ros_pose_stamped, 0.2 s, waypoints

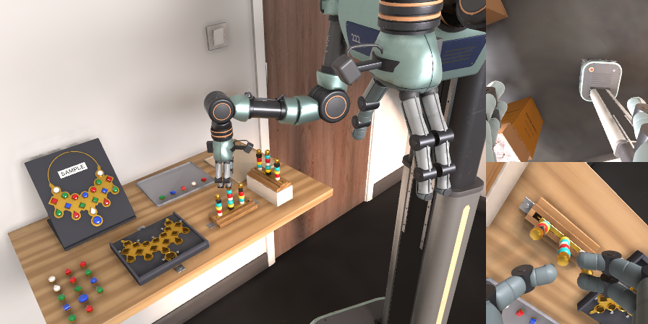R 430 -217 120, -1 0 -100, 44 90 -1, 18, tips 0 -18 129, 12 17 131, -12 17 130. L 349 385 495, 0 0 -100, 0 -100 0, 126, tips 0 75 145, 12 -74 147, -12 -74 147. Base. Camera 630 745 739, -22 -84 -49, -95 29 -8
right_pose: {position: {x: 0.4298, y: -0.2167, z: 0.1197}, orientation: {x: -0.224, y: -0.975, z: 0.002, w: 0.003}}
right_gripper: {position: 0.0182}
right_thumb: {thumb_x: 0.0000, thumb_y: -0.0183, thumb_z: 0.1292}
right_index: {index_x: 0.0115, index_y: 0.0170, index_z: 0.1306}
right_middle: {middle_x: -0.0115, middle_y: 0.0171, middle_z: 0.1304}
left_pose: {position: {x: 0.3493, y: 0.3847, z: 0.4953}, orientation: {x: 1.000, y: 0.000, z: -0.001, w: 0.000}}
left_gripper: {position: 0.1261}
left_thumb: {thumb_x: 0.0000, thumb_y: 0.0751, thumb_z: 0.1454}
left_index: {index_x: 0.0115, index_y: -0.0741, index_z: 0.1465}
left_middle: {middle_x: -0.0115, middle_y: -0.0741, middle_z: 0.1465}
base: {forward: 0.0000, left: 0.0000, turn_left: 0.000}

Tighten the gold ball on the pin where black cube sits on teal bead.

right_pose: {position: {x: 0.4409, y: -0.2126, z: 0.1149}, orientation: {x: 0.014, y: -1.000, z: 0.004, w: 0.003}}
right_gripper: {position: 0.0179}
right_thumb: {thumb_x: 0.0000, thumb_y: -0.0182, thumb_z: 0.1292}
right_index: {index_x: 0.0115, index_y: 0.0169, index_z: 0.1307}
right_middle: {middle_x: -0.0115, middle_y: 0.0165, middle_z: 0.1304}
left_pose: {position: {x: 0.3490, y: 0.3848, z: 0.4953}, orientation: {x: 1.000, y: 0.000, z: -0.001, w: 0.000}}
base: {forward: 0.0001, left: 0.0000, turn_left: 0.000}
